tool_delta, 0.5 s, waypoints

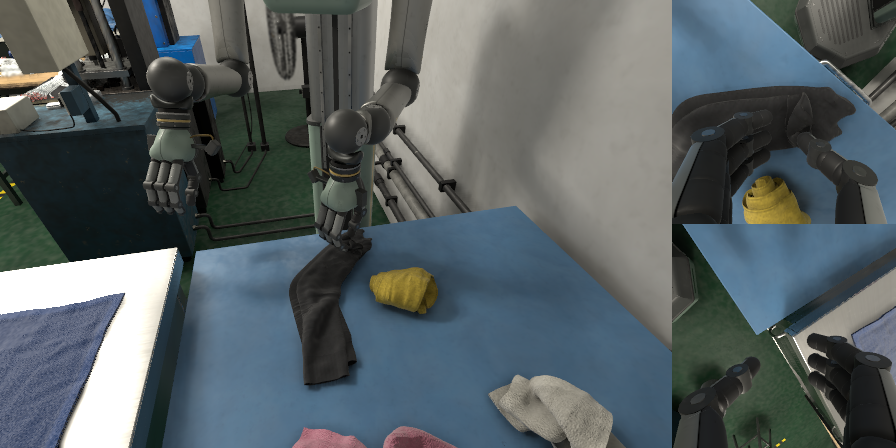R -326 397 582, -7 93 -36, -18 -37 -91, 50, tips 0 -35 145, 23 32 146, 0 33 147, -23 33 146. L 8 482 569, -2 100 -3, 72 3 70, 27, tips 0 23 145, 23 -21 147, 0 -21 147, -23 -21 146. Base. Camera 1378, -1 62 78, 100 2 0

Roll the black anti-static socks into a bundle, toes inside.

R500500500500500500501t500499500i500501500m500500500r500500500 L503528483520493499501t500500500i500500500m500500500r500501500 B500500499
